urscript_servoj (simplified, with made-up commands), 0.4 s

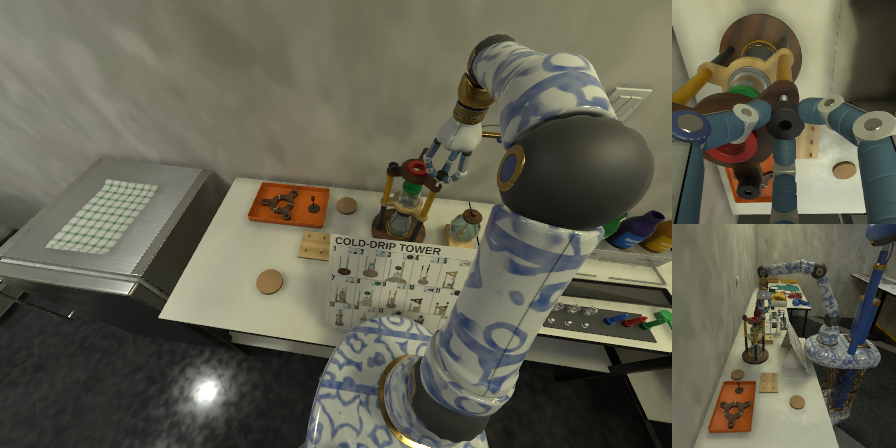R joints 5 19 0 82 0 79 -153, 527 -36 346, 0 0 -100, -85 52 0, 21, tips 0 -19 146, 17 9 146, -15 9 146. Torso joints 578. Base. Head 8 53. Camera 13 161 774, 59 8 -80, 14 -99 0
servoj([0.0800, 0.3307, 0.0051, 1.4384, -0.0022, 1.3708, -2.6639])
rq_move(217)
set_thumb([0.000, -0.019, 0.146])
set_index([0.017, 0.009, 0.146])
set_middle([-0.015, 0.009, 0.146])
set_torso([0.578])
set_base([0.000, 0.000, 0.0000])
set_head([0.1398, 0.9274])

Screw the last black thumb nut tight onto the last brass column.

servoj([0.0786, 0.3387, 0.0092, 1.4524, -0.0038, 1.3497, -2.6720])
rq_move(243)
set_thumb([0.000, -0.004, 0.138])
set_index([-0.005, -0.002, 0.133])
set_middle([0.006, -0.001, 0.133])
